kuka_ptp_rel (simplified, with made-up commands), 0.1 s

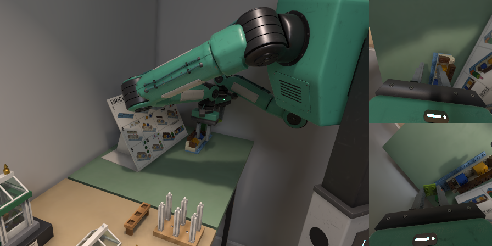R joints 34 -9 -31 73 10 -106 12, 607 23 107, -1 -1 -100, -37 93 0, 31. L joints 49 40 -79 107 55 -83 20, 484 162 82, 0 0 -100, 72 69 0, 34. Torso joints 791. Base. Camera -521 694 608, 85 -37 -38, -37 -93 7

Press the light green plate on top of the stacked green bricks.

R: PTP_REL {A1 2.90, A2 -1.14, A3 -1.10, A4 -5.16, A5 1.61, A6 2.46, A7 -5.72}
R: GRIP(20.6)
L: PTP_REL {A1 0.00, A2 0.01, A3 -0.01, A4 0.11, A5 -0.05, A6 -0.05, A7 0.10}
